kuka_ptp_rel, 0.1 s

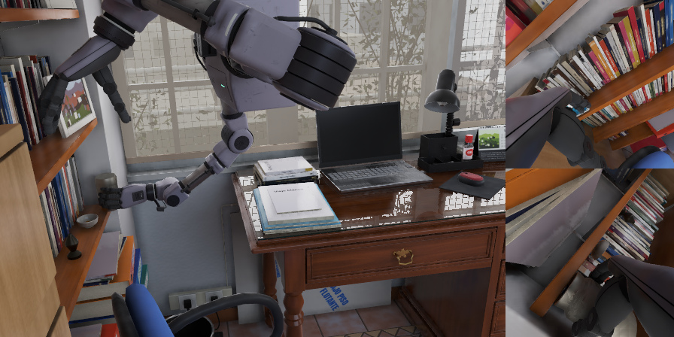R joints -18 15 74 13 34 -88, 420 -446 875, 77 -64 2, 64 77 -1, 66, tips 15 5 125, 24 85 126, 5 86 126, -14 87 122, -36 84 109. L joints 29 88 125 -96 85 -145, 381 347 1328, 0 0 -100, -100 0 0, 96, tips 15 12 123, 26 -105 124, 5 -106 125, -16 -106 122, -40 -102 103. Torso joints 743. Base. Camera 320 1127 1490, -25 -91 -34, -96 29 -5

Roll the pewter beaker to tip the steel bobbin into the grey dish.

R: PTP_REL {A1 -0.14, A2 0.24, A3 -0.08, A4 -0.13, A5 0.05, A6 0.41}
R: GRIP(50.7)
L: PTP_REL {A1 0.02, A2 -0.05, A3 0.02, A4 -0.02, A5 0.04, A6 0.02}
